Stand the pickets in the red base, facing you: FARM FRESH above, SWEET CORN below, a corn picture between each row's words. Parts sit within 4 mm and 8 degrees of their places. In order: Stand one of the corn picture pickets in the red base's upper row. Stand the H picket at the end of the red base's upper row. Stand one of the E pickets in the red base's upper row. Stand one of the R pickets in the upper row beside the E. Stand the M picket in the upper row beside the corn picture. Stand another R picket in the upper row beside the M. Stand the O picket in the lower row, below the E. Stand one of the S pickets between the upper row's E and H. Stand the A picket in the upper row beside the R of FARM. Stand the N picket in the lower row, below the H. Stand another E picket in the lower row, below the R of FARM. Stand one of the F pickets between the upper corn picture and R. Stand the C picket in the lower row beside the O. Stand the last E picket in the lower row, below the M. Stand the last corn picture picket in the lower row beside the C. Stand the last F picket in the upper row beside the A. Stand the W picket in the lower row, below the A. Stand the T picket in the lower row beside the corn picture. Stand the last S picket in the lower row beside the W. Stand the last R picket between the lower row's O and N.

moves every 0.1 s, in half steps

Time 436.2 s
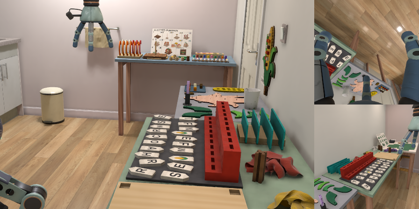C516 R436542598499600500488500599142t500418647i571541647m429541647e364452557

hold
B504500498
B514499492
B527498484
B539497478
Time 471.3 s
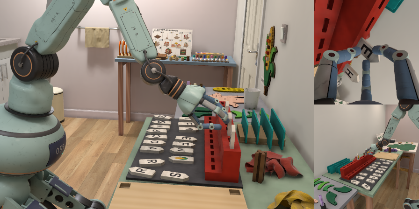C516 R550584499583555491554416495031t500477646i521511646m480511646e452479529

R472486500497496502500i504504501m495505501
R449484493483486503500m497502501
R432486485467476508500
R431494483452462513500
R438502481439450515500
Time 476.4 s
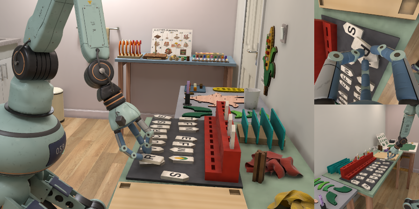C516 R494601481552584486428552545021t500487644i518507646m479508647e438471523

R550464533551560472500
R553466534555562472500
R556466534556560473500
R559466537559560474500
R562468537562558475500
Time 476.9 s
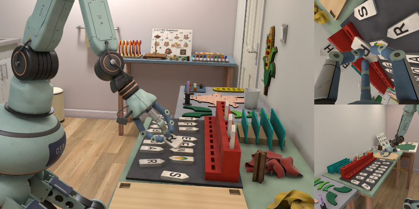C516 R509591491566575492481527594020t500487644i518507646m479508647e437469528

R565468538563556476500
R566470540566556477500
R566472540567556479500
R567476537567554479500
R564478536568552480500
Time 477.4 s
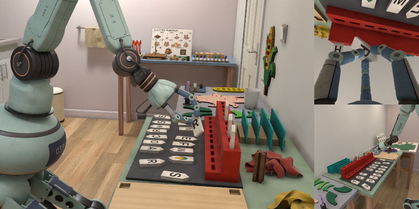C516 R528583501577564496533466588020t500487644i518506646m479508647e440470531

R559480532568550480500
R553480531568552480500
R551482527569550482500
R550486526569550482500
R547494521561544485500
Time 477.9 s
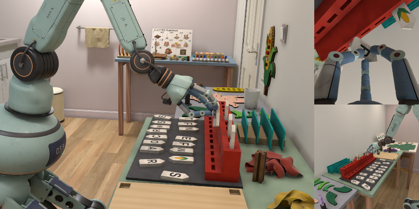C516 R543577509584553493553420527020t500487644i518506646m479508647e445472534

R543502516548534487500
R534506510532522490500
R525508503516510495500
R516504500505504497500
R506502499
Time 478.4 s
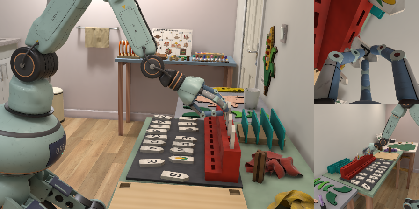C516 R552579512587549490549413495020t500487644i518506646m479508647e451476534

hold
hold
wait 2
R501502502503502501500
R499504503505504501500
R499506503507504500500
